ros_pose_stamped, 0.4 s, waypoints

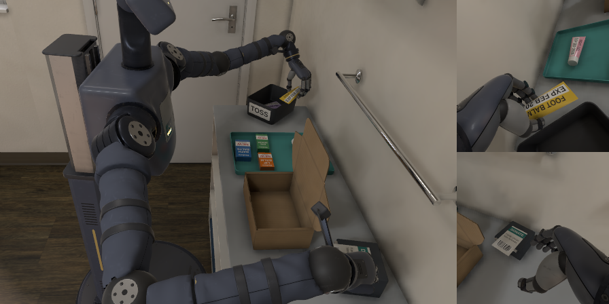R 548 -357 965, -9 49 -86, 98 19 0, 68, tips 15 6 124, 21 88 125, 4 88 125, -12 89 122, -27 91 109. L 549 552 915, -6 -5 -100, -76 64 1, 31, tips 16 -21 124, 21 -69 125, 4 -66 125, -13 -64 122, -28 -64 109. Base. Camera 297 -857 1611, 0 81 -59, 100 5 6
right_pose: {position: {x: 0.5480, y: -0.3574, z: 0.9655}, orientation: {x: -0.613, y: -0.746, z: -0.167, w: 0.200}}
right_gripper: {position: 0.0678}
right_thumb: {thumb_x: 0.0150, thumb_y: 0.0055, thumb_z: 0.1245}
right_index: {index_x: 0.0210, index_y: 0.0882, index_z: 0.1254}
right_middle: {middle_x: 0.0040, middle_y: 0.0885, middle_z: 0.1253}
right_ring: {ring_x: -0.0125, ring_y: 0.0894, ring_z: 0.1217}
right_little: {little_x: -0.0275, little_y: 0.0905, little_z: 0.1088}
left_pose: {position: {x: 0.5486, y: 0.5520, z: 0.9151}, orientation: {x: 0.422, y: -0.906, z: 0.011, w: 0.036}}
left_gripper: {position: 0.0314}
left_thumb: {thumb_x: 0.0157, thumb_y: -0.0210, thumb_z: 0.1243}
left_index: {index_x: 0.0211, index_y: -0.0686, index_z: 0.1254}
left_middle: {middle_x: 0.0043, middle_y: -0.0661, middle_z: 0.1252}
left_ring: {ring_x: -0.0127, ring_y: -0.0636, ring_z: 0.1218}
left_little: {little_x: -0.0278, little_y: -0.0638, little_z: 0.1093}
base: {forward: 0.0000, left: 0.0000, turn_left: 0.000}

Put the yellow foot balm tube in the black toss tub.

right_pose: {position: {x: 0.5474, y: -0.3565, z: 0.9663}, orientation: {x: -0.613, y: -0.746, z: -0.167, w: 0.199}}
right_gripper: {position: 0.0680}
right_thumb: {thumb_x: 0.0152, thumb_y: 0.0058, thumb_z: 0.1244}
right_index: {index_x: 0.0210, index_y: 0.0884, index_z: 0.1253}
right_middle: {middle_x: 0.0040, middle_y: 0.0890, middle_z: 0.1253}
right_little: {little_x: -0.0274, little_y: 0.0905, little_z: 0.1086}
left_pose: {position: {x: 0.4857, y: 0.6084, z: 0.9115}, orientation: {x: 0.448, y: -0.894, z: 0.001, w: 0.007}}
left_gripper: {position: 0.0164}
left_thumb: {thumb_x: 0.0147, thumb_y: -0.0460, thumb_z: 0.1173}
left_index: {index_x: 0.0202, index_y: -0.0546, index_z: 0.1217}
left_middle: {middle_x: 0.0046, middle_y: -0.0594, middle_z: 0.1229}
left_ring: {ring_x: -0.0117, ring_y: -0.0586, ring_z: 0.1198}
left_little: {little_x: -0.0277, little_y: -0.0637, little_z: 0.1093}
